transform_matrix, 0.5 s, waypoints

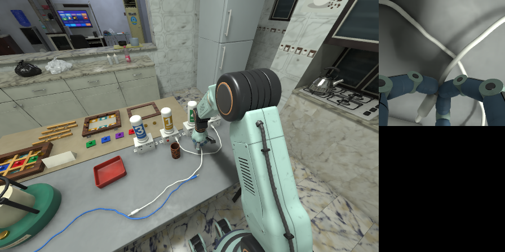R 466 -85 48, -1 1 -100, 12 99 0, 1, tips 0 -13 132, 3 3 132, -7 6 131. Base. Camera 50 175 678, 66 -31 -68, -42 -91 0
matrix: -0.992 0.122 -0.010 0.466 0.122 0.992 0.005 -0.085 0.010 0.004 -1.000 0.048; gripper: 0.001; thumb: 0.000 -0.013 0.132; index: 0.003 0.003 0.132; middle: -0.007 0.006 0.131
base: 0.000 0.000 0.000

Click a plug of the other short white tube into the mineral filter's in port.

matrix: -0.993 -0.118 -0.003 0.526 -0.118 0.993 -0.001 -0.093 0.004 0.000 -1.000 0.033; gripper: 0.021; thumb: 0.000 0.009 0.114; index: -0.025 -0.015 0.098; middle: 0.017 -0.009 0.103
